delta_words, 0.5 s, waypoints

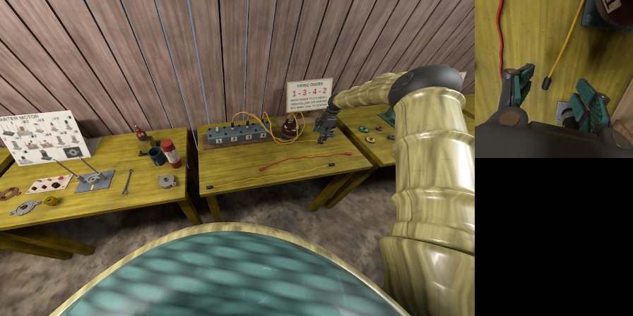R 528 681 765, 0 100 1, -1 -1 100, 76. Base. Camera 1549, 0 77 64, 100 0 0

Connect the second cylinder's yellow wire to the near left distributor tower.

R right 2 down 41 near 9 cw 2 close 52 B500500500
